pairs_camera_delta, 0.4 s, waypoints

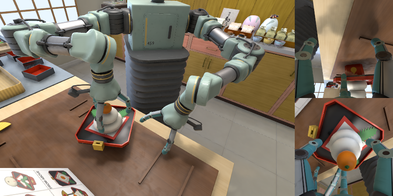R -137 58 521, -5 78 63, 16 -61 77, 121, tips 0 -68 147, 60 34 147, -59 34 147. L 52 128 572, -40 63 67, 14 76 -63, 142, tips 0 82 147, 71 -41 147, -71 -41 147. Base. Camera 515, 5 -77 -63

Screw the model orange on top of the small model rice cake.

R: position x=-9 y=-1 z=+1 rotation rx=+0.0 ry=+0.0 rz=+0.1 thumb thumb_x=+0 thumb_y=+0 thumb_z=+0 index index_x=+0 index_y=+0 index_z=+0 middle middle_x=+0 middle_y=+0 middle_z=+0 | L: position x=+0 y=+0 z=+0 thumb thumb_x=+0 thumb_y=+0 thumb_z=+0 middle middle_x=+0 middle_y=+0 middle_z=+0 | base forward=+0 left=+0 turn_left=+0.0
